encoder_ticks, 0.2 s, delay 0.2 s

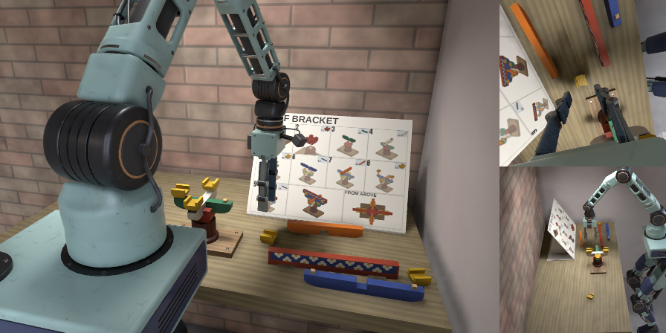R joints 9 34 -9 110 9 38 72, 470 -128 127, -1 1 -100, -99 10 1, 55. Torso joints 374. Base. Camera -363 -284 524, 91 22 -35, 24 -97 0
2153,2434,1947,3300,2150,2475,2868,55,374,0,0,2048

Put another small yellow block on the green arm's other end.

2170,2516,1962,3301,2171,2387,2850,55,374,0,0,2048
